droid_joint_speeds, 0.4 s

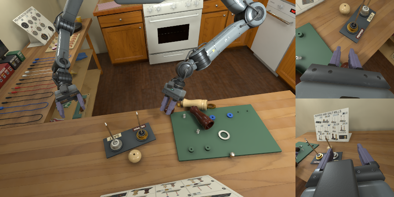R joints 15 43 -41 87 -9 15 38, 580 -171 186, 70 69 -18, 70 -71 0, 78. L joints 0 53 -46 112 -9 -35 -130, 416 201 84, 58 -30 -76, -46 -89 0, 27. Torso joints 700. Base. Camera 898 328 686, -64 -28 -71, -29 95 -11

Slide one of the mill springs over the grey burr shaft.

[0.00, 0.00, 0.00, 0.00, 0.00, 0.00, 0.00, 0.17, 0.09, 0.55, 0.14, -0.24, -0.47, 0.88, 0.09, 0.71, 0.000, 0.000, 0.000, 0.000]
